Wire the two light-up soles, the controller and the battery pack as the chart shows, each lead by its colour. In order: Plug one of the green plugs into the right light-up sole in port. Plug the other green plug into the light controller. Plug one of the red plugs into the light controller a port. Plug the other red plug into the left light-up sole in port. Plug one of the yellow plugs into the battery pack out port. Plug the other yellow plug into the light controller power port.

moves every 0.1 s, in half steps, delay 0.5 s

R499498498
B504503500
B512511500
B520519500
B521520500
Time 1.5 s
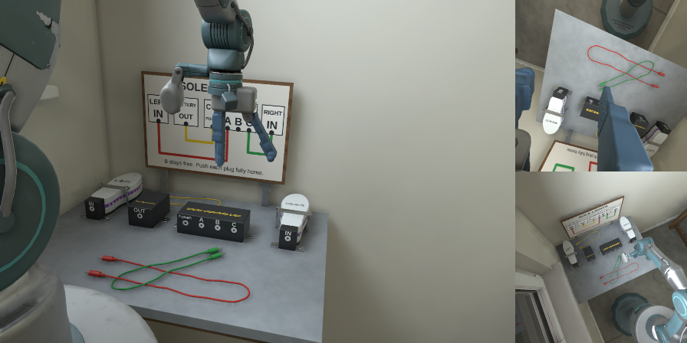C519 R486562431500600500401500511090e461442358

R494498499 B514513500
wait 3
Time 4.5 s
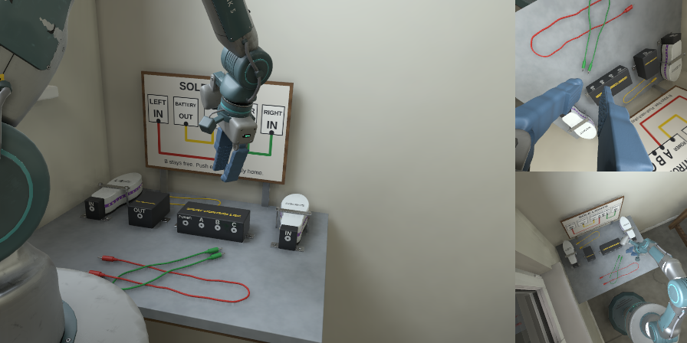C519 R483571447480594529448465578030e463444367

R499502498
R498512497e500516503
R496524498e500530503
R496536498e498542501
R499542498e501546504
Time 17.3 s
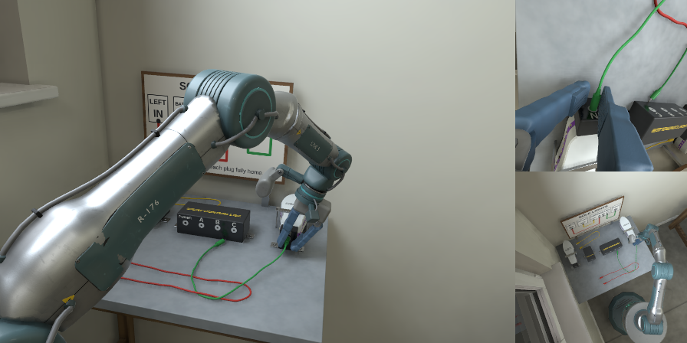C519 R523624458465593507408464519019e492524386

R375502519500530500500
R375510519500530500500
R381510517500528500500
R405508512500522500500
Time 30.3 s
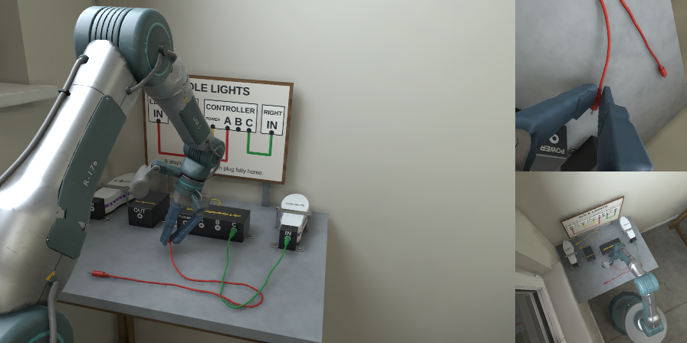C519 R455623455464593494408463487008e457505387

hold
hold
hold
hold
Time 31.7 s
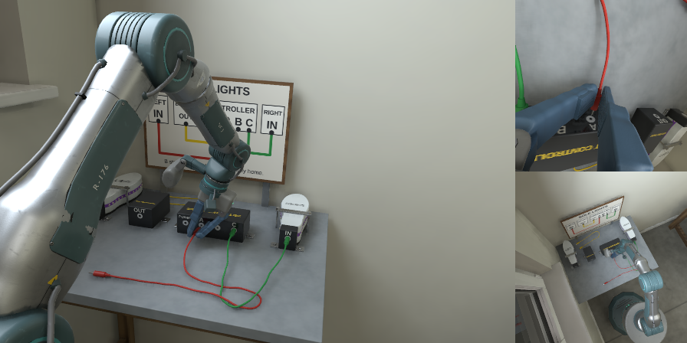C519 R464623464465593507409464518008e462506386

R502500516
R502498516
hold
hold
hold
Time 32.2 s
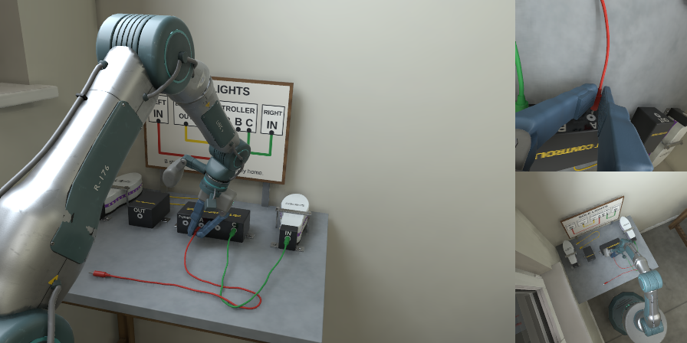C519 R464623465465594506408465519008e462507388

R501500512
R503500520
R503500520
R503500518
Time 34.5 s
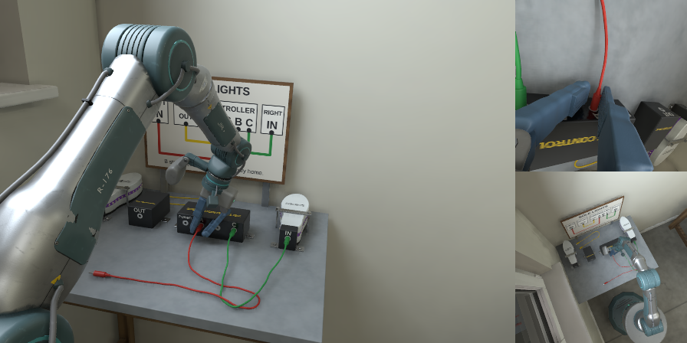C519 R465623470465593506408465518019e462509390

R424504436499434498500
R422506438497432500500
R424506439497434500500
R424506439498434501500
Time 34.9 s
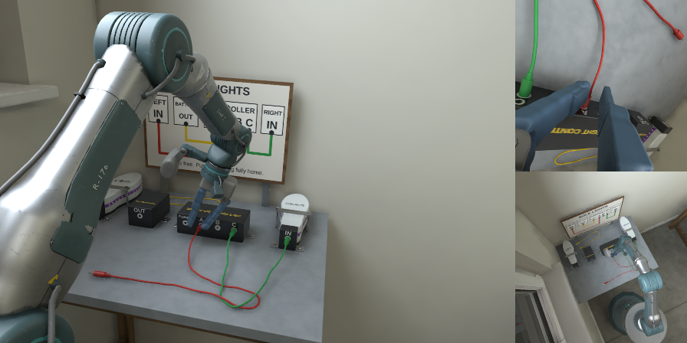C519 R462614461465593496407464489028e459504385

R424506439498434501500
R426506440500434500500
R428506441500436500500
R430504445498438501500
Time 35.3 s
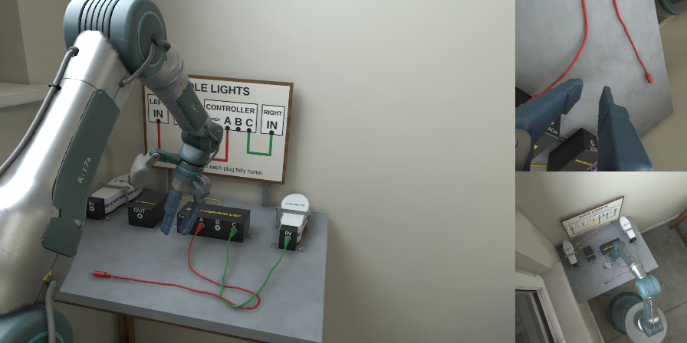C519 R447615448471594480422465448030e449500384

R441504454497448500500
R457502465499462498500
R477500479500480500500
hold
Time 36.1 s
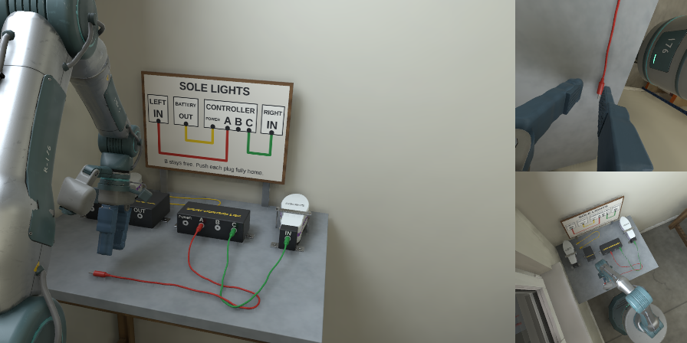C519 R420618428496594465485465408030e431496378

hold
R503498498
hold
hold
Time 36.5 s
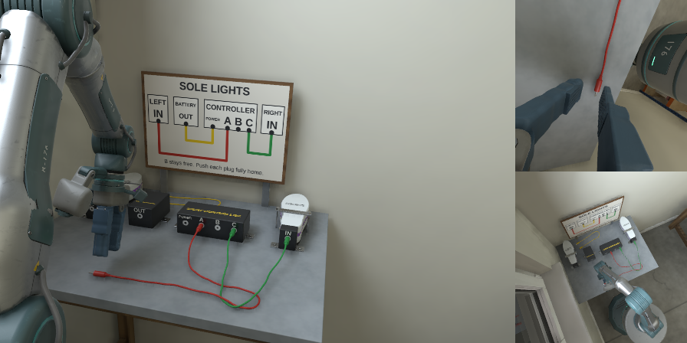C519 R420618428496593465485464408030e431496378

R500496497500498500500
hold
R502506493500498500489
R507524485498498501500
R509540479
R507550475500498500500
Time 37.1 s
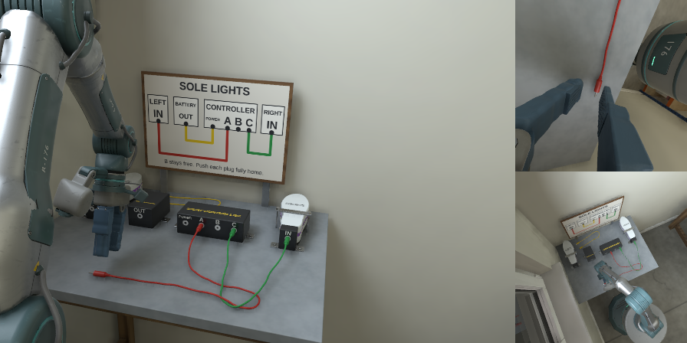C519 R420618428495593465485464408030e431496378

R502546479501498502497
R500532483
R500518490500498500497
R501508494
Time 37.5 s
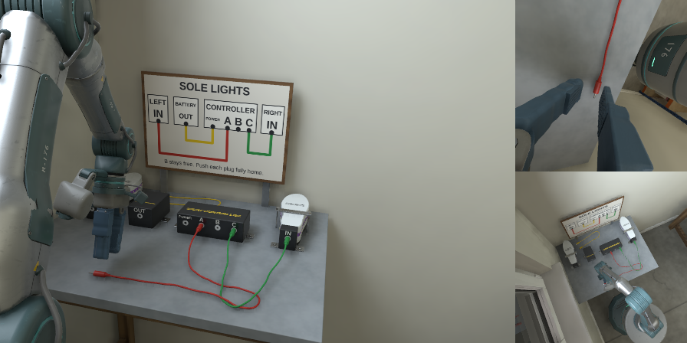C519 R421622426496593464487464408021e431497380

R499504496500500500500
R499504496500500500488
hold
hold
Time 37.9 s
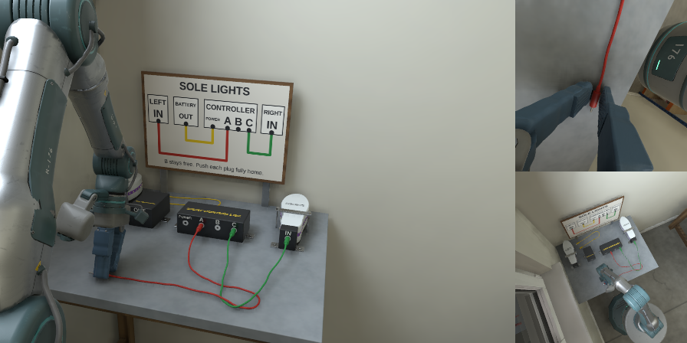C519 R421630422496593464488464408013e431499382

hold
hold
hold
R494482502500510500500
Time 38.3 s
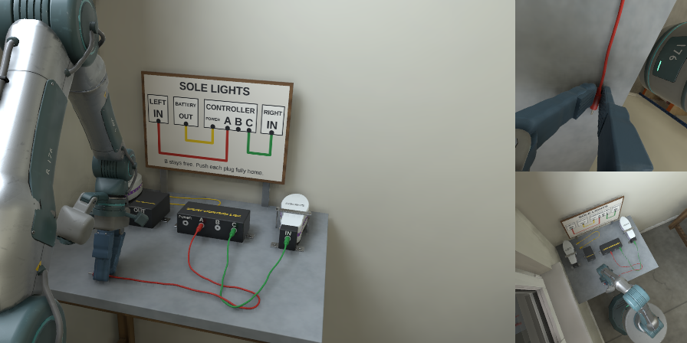C519 R421630422496593464489464407009e431499382

R485462513497524500500
R468456538497544500500
R453470561497558502500
R444486576495566504500
R440494578496568505500
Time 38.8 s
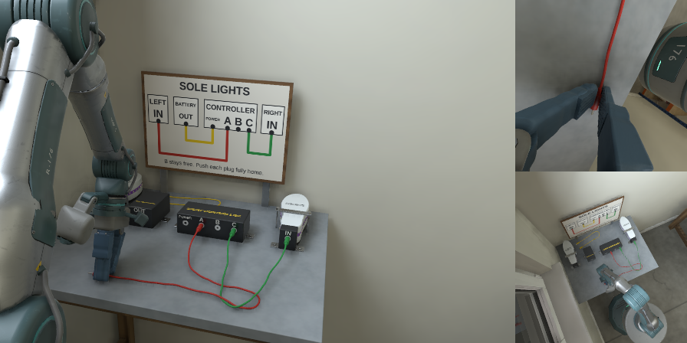C519 R421630422495593464486464408008e431498382

R439496579498568507500
R439494579499568506500
R440496581499568506500
R441496582500568507500
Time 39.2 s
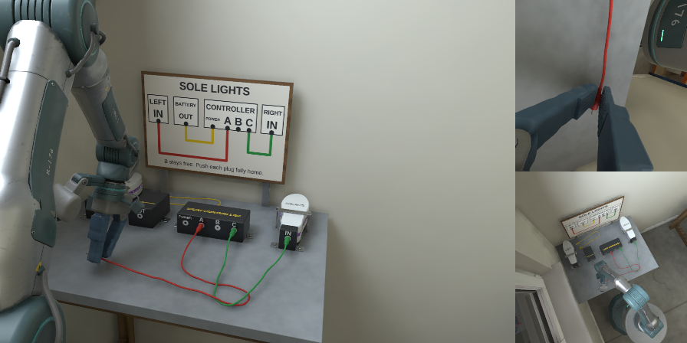C519 R412624434482592466454461420008e431501385

R441496582500568507500
R442496584502570506500
R444496586502570506500
R450494584502566506500
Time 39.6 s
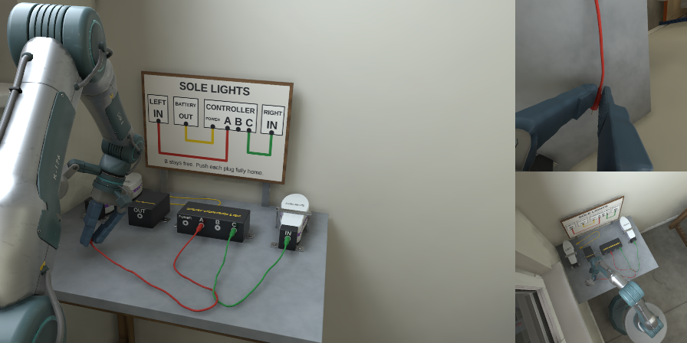C519 R400623450466591476423458452008e430506391

R466496572504552505500
R481496556505536504500
R495496531504518502500
hold
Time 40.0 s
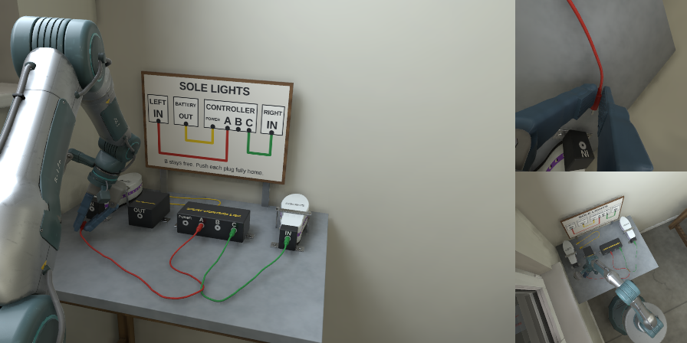C519 R388623468455589495411455493008e428510394

hold
hold
hold
R504498505
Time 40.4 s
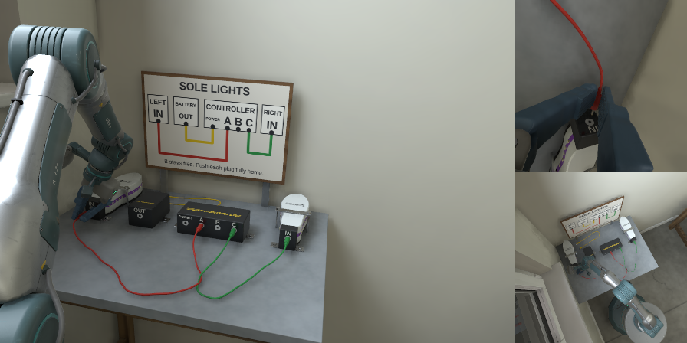C519 R382623480454588508413453517008e426512396

R504500509499502498500
R503500515
R505498516500500500500
R505496511
hold
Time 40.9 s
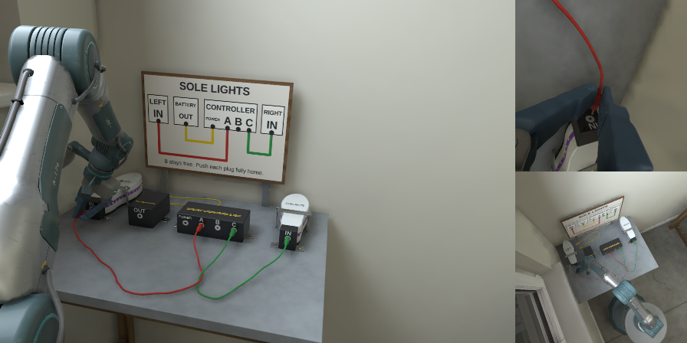C519 R382623480454588509413453517008e426513396

R502498503
hold
R502498503
R503498510
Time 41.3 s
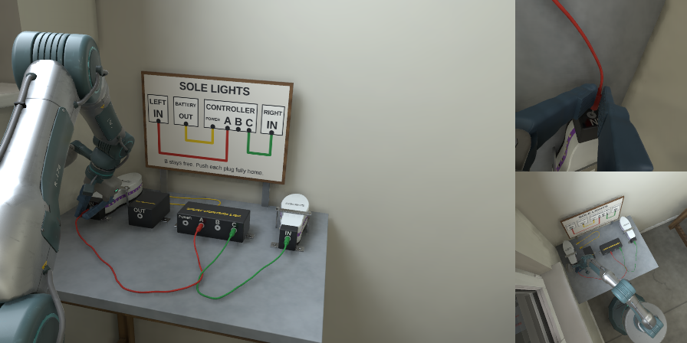C519 R383623483454589508413453518008e426515398

R506500518
R506500518
R504500519
hold
R503500508
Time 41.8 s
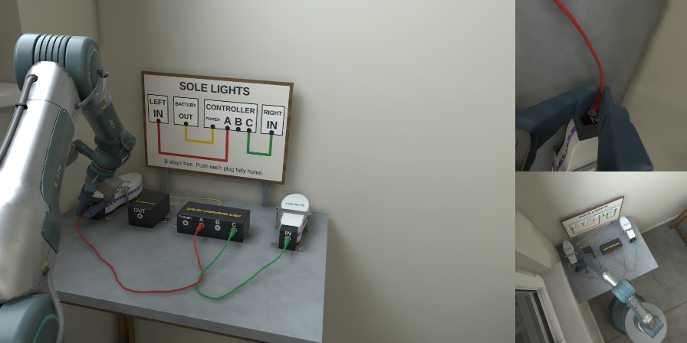C519 R383623484454588508413453518008e426516398

R502500503
R500500497
hold
hold
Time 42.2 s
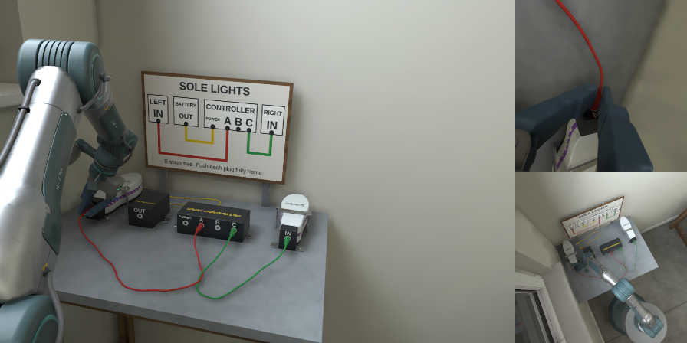C519 R384623486454588508413453518008e426517400

R500500497500500500511
hold
hold
hold
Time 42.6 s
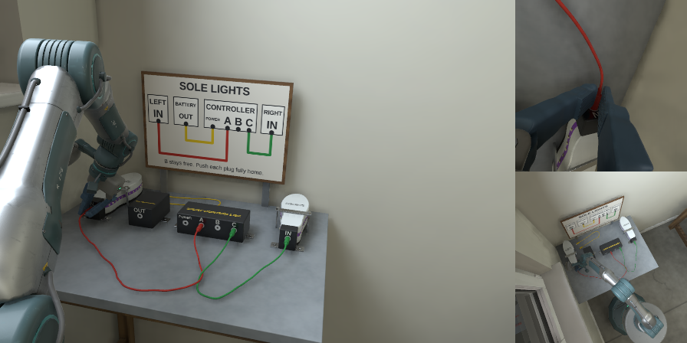C519 R384623486454588509413453518008e426517399

hold
hold
R510476493500512500500
R517454490500526500500
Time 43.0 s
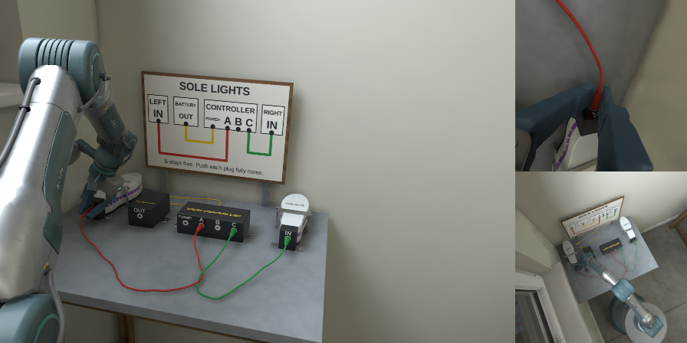C519 R383623486454588509413453517019e426517399

R528436484500544500500
R533440488499558498511
R541456515499566498500
R545474544499566498500
R549490564499566498500
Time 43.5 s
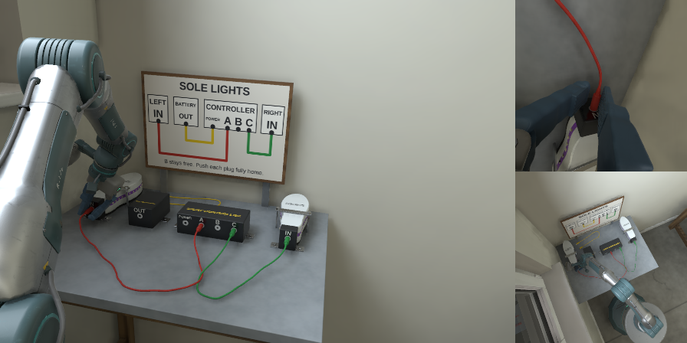C519 R384621485455588511414453522019e427512396

R548494566499566498500
R549496564500566497500
R549496564500566497500
R547496565502568499500
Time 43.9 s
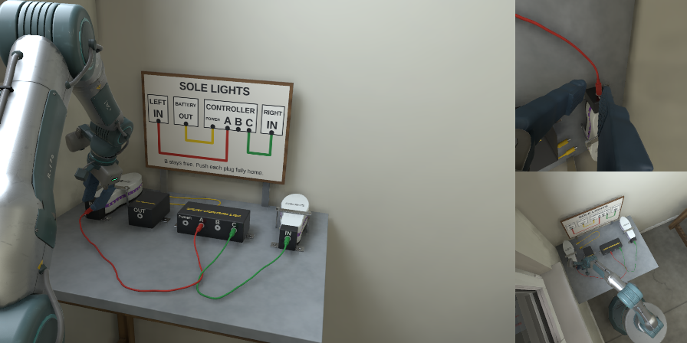C519 R391611486463589527430454555030e428504388

R547498565502568499500
R548500562499568498500
R548504559499566498500
R539512551500558497500
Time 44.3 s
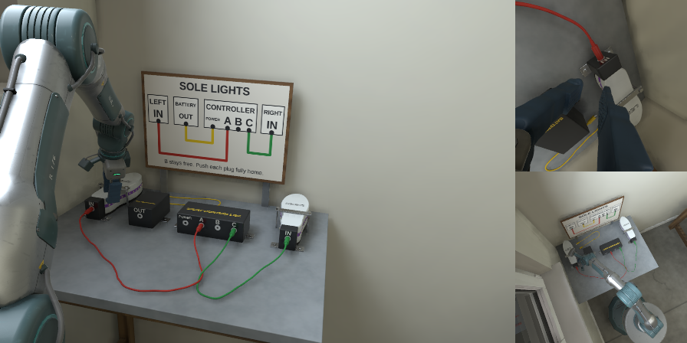C519 R401611500480590539462456581030e427507392

R529516536500546497500
R516512518500528497500
hold
hold
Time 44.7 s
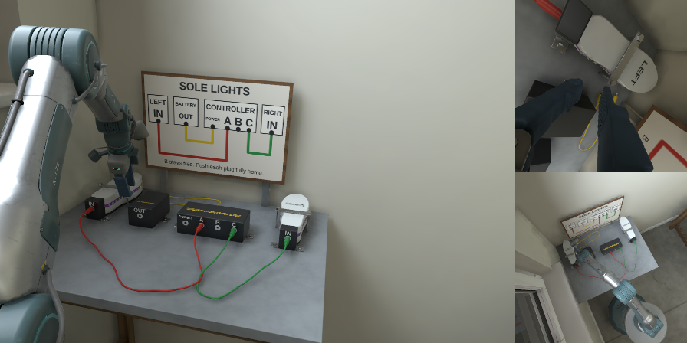C519 R411611513500590543505457590030e425517399

hold
R506516508502500499491
R510536517
R513550521499500498500
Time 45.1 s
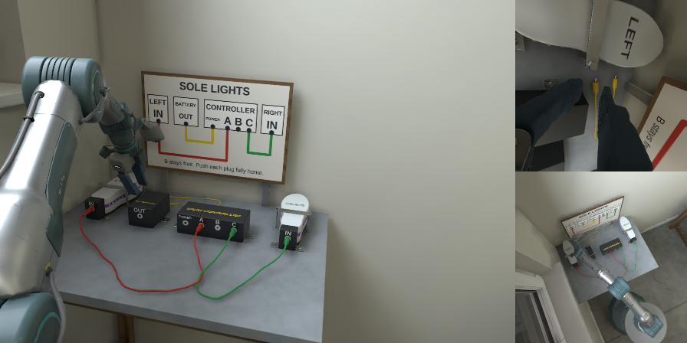C519 R416614520513590541529457586030e423524404

R513546521
R511544519
R510540517501500502496
R505528511
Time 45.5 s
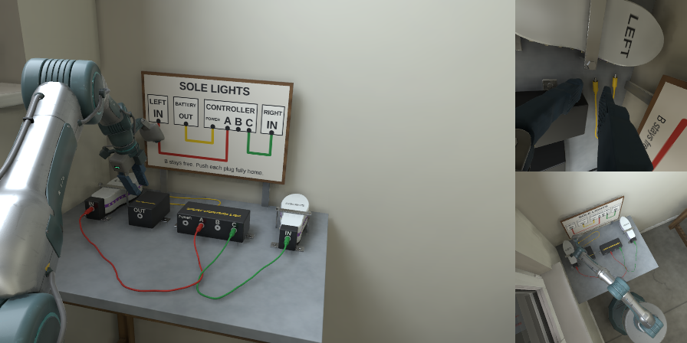C519 R416616521514590542529456585030e423527406

R504512502500500500496
R501504494497502500500
R499502488494504502500
R498504487492506503500
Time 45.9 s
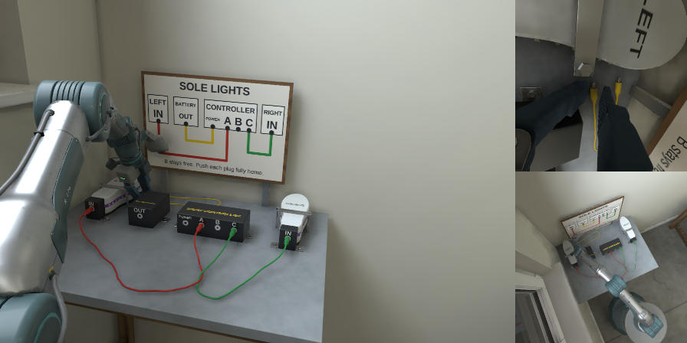C519 R418626526514590541528457586018e424537411

R498506487492506503500
R499506491
R501506494498504501500
hold
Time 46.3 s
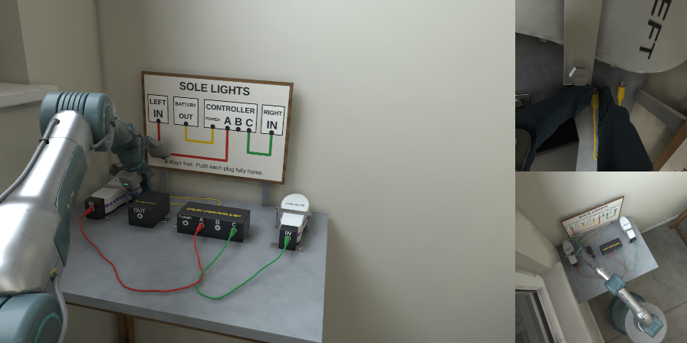C519 R418630527514591539529458586013e424539412

R502506496498500501494
R502504499500500500494
R502504499500500500494
R502504499500500500490
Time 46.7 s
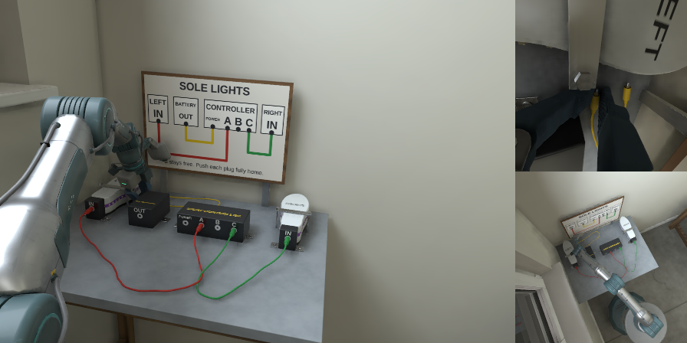C519 R418631525514593535533462587013e423541412

R500504497500500500500
hold
hold
hold
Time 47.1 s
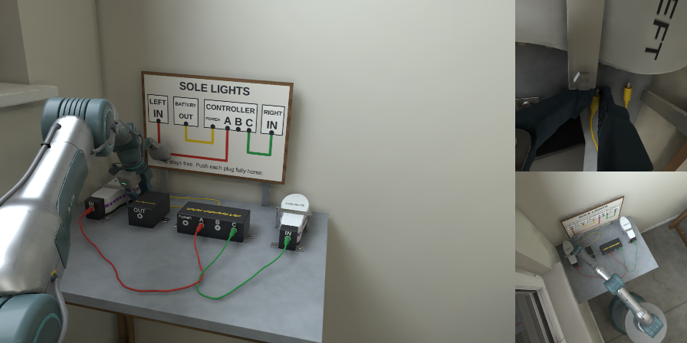C519 R418631525514593535534463586010e423541413

R501482494
R500458493
R497422490
R498400487
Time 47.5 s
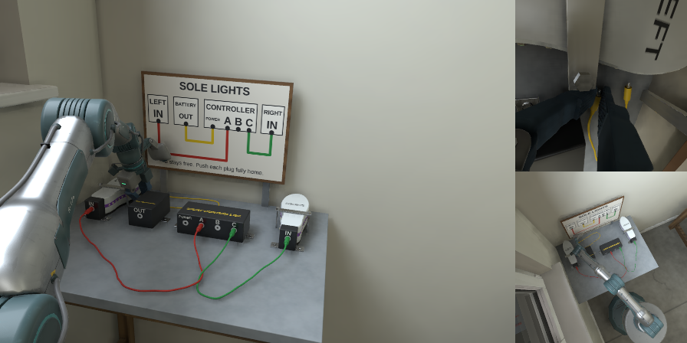C519 R418631525514593535534463586009e423541413

R503386483
R511384482502500499500
R527386480504500499500
R538390477506500498500
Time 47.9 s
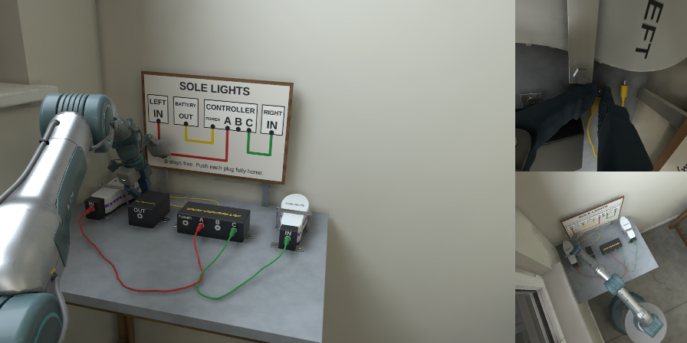C519 R417624524514593535534463586008e423537411

R545392477
R545392477503500498500
R547392476505500496500
R547394473505502496500
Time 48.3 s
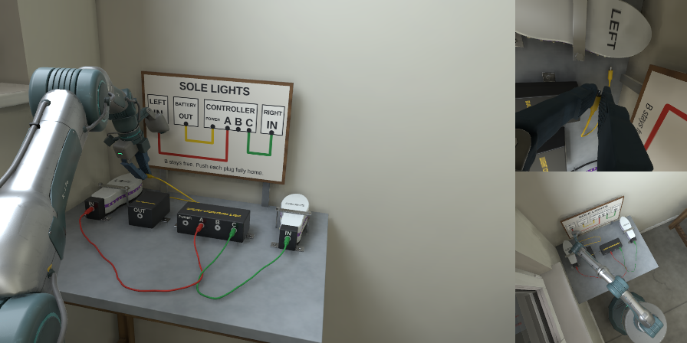C519 R419601521514592536533461586008e425524404

R544392468506502498500
R539394465504500499500
R532398452503500498500
R526402441503500498500
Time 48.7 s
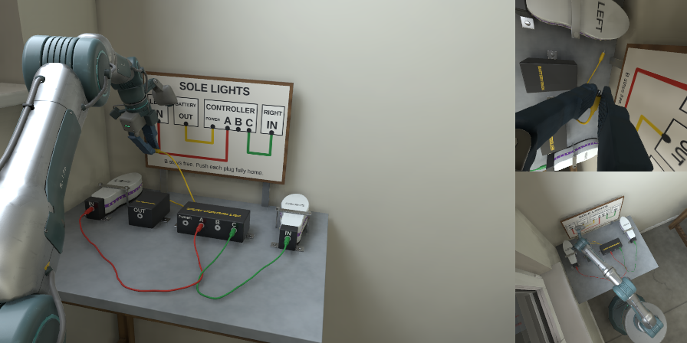C519 R428579517515591539533458585008e429513396

R517408428
R510414419
R501426410
R494434403
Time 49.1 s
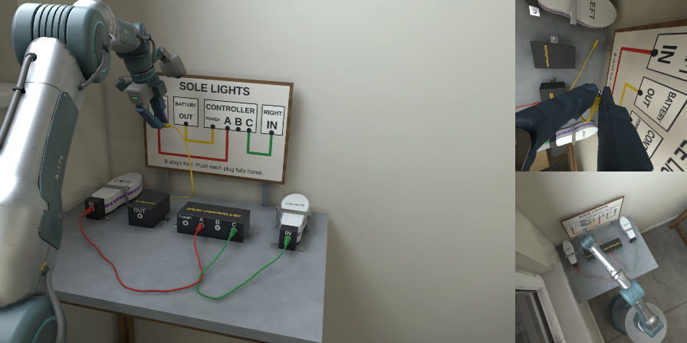C519 R436558510517589542532454583008e433502387

R487444398
R481450395
R476460392
R473466391
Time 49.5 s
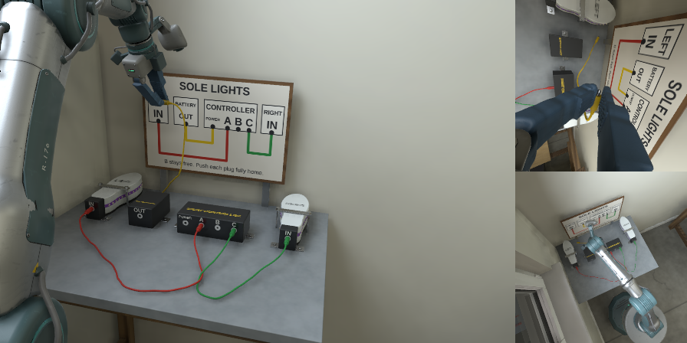C519 R438541494517588544532453582008e434490370

R473470398
R476474409
R482482431
R487486452
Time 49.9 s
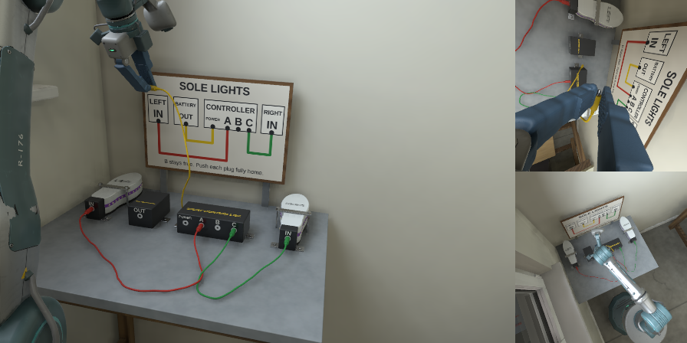C519 R435530473517588544532453582008e434481350

R492492476
hold
hold
hold
